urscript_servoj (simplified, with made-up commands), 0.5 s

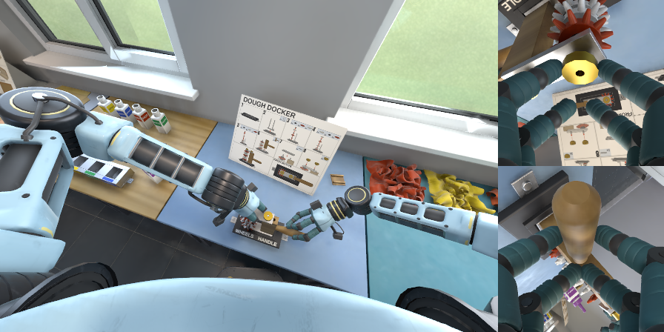R joints 53 66 -99 105 133 -47 -148, 289 -134 101, -27 78 -57, -74 21 64, 22, tips 18 -21 131, 19 17 131, -19 7 131, -19 -6 131. L joints 93 29 -116 132 -126 61 157, 332 7 187, 25 -26 -93, 72 69 0, 25, tips 19 20 131, 19 -21 131, -19 -12 129, -19 12 129. Torso joints 815. Base. Camera 125 3 703, 56 4 -83, 6 -100 0
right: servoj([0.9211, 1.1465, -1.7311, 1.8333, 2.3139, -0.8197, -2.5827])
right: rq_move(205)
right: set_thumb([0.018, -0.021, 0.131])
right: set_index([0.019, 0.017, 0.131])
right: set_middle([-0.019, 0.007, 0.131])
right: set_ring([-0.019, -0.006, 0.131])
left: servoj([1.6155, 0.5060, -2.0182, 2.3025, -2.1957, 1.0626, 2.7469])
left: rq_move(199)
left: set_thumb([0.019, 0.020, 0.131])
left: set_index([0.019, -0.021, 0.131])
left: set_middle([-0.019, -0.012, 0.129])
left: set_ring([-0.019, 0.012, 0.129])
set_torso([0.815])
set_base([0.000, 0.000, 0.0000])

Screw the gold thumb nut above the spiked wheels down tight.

right: servoj([0.9168, 1.1449, -1.7321, 1.8319, 2.3136, -0.8161, -2.5866])
right: rq_move(242)
right: set_thumb([0.018, -0.011, 0.129])
right: set_index([0.019, 0.003, 0.126])
right: set_middle([-0.019, -0.006, 0.125])
right: set_ring([-0.019, 0.006, 0.125])
left: servoj([1.7204, 0.5397, -2.1053, 2.2339, -1.8964, 0.7863, 1.9162])
left: rq_move(234)
left: set_thumb([0.019, 0.015, 0.130])
left: set_index([0.019, -0.014, 0.129])
left: set_middle([-0.019, -0.011, 0.129])
set_torso([0.816])
set_base([0.000, 0.000, -0.0001])
